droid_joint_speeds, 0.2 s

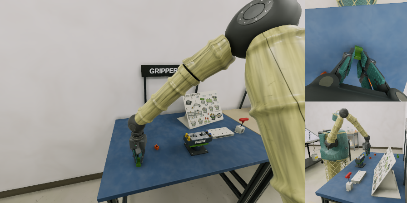R joints 143 5 41 120 -43 -42 78, 555 59 44, -1 0 -100, 18 98 0, 18. Torso joints 525. Base. Camera 143 -3 560, 92 -3 -39, -3 -100 0

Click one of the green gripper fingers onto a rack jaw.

[0.00, 0.00, 0.00, 0.00, 0.00, 0.00, 0.00, 1.00, 0.000, 0.000, 0.000, 0.00]
